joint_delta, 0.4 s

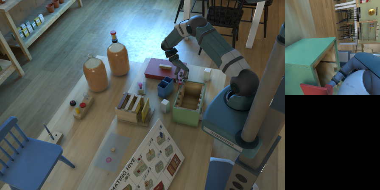R joints 18 65 77 90 126, 453 -106 963, -25 59 -77, -92 -39 0, 8, tips 14 31 124, 15 63 125, 6 45 62. Torso joints 796. Base. Camera -165 808 2065, 49 -46 -74, -75 -66 -8

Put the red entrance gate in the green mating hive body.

R502506511475507492t501510497i501490497m500500500 B500500500
